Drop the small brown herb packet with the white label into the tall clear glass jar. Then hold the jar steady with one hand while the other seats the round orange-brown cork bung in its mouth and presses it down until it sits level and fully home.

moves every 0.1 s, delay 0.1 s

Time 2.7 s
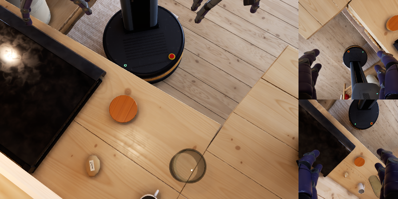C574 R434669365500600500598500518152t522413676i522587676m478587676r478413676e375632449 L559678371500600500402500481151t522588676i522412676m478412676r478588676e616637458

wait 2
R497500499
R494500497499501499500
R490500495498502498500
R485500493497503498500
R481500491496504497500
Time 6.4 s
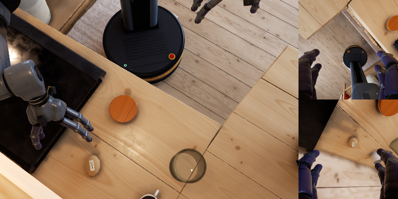C574 R431725279515586451599490512152t522413676i522587676m478587676r478413676e372700399 L559678371500600500402500481151t522588676i522412676m478412676r478588676e616637457

R524496487495497505500e513494486
R521496490495497504500e511496489
R517497492496498503500e509497491
R513497493497498503500e507495493
R509498495
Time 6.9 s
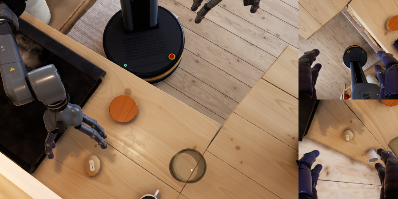C574 R441723272511583445598499518152t522413676i522587676m478587676r478413676e378697393 L559679371500600500402500481151t522588676i522412676m478412676r478588676e616637457

R506497497499499501500
hold
R501500501499500500500
hold
hold
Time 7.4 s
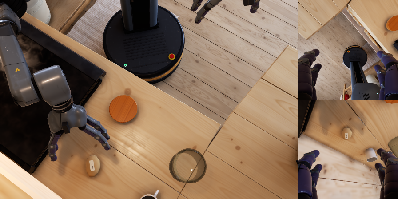C574 R443723272510582444598500519152t522413676i522587676m478587676r478413676e378697393 L559678371500600500402500481151t522588676i522412676m478412676r478588676e616637457

R500491494t500502500i500499500m500499500r500501500
R501487486499500500500t500510500i500490500m500490500r500510500
R503505475497500499500t500512500i500488500m500488500r500512500
R504529468495500499500t500510500i500489500m500489500r500511500
R503545471494500499500t500507500i500489500m500489500r500511500
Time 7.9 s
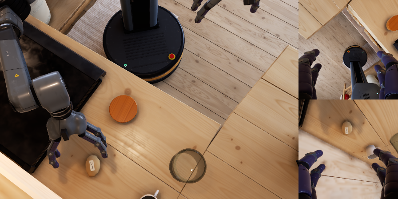C574 R444725262511580441598500519131t522425676i522575676m478575676r478425676e383698388 L559678371500600500402500481151t522588676i522412676m478412676r478588676e616637458

R502552479494500499500t500505500i500489500m500489500r500511500
R500554488494500499500t500505500i500489500m500489500r500511500
R501552494495500499500t500506500i500489500m500489500r500511500
R500543497496500499500t500508500i500489500m500489500r500511500
R500532499t500508500i500489500m500489500r500511500
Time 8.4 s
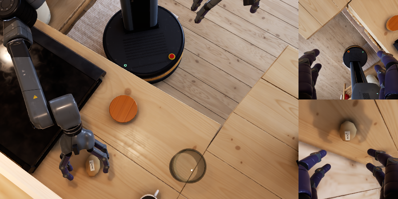C574 R445752255512575435598500519104t522435676i522558676m478558676r478442676e384708389 L559678371500600500402500481151t522588676i522412676m478412676r478588676e616637457

R499517500t500509500i500489500m500489500r500511500
R500505501t500509500i500496500m500496500r500504500
Rt500509500i500495500m500495500r500505500
Rt500509500i500496500m500496500r500504500
Rt500499500i500498500m500498500r500502500
